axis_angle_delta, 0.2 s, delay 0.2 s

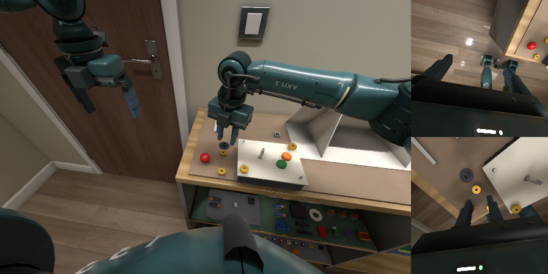R 466 6 95, -1 0 -100, -39 -92 1, 32. L 394 289 217, 0 0 -100, 0 -100 0, 110. Base. Camera 110 13 438, 71 12 -69, 16 -99 0

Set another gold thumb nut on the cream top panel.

right position: 0.7 0.5 -5.0; rotation: 0.04 -0.01 1.00 15.4
left position: 0.0 0.0 0.0
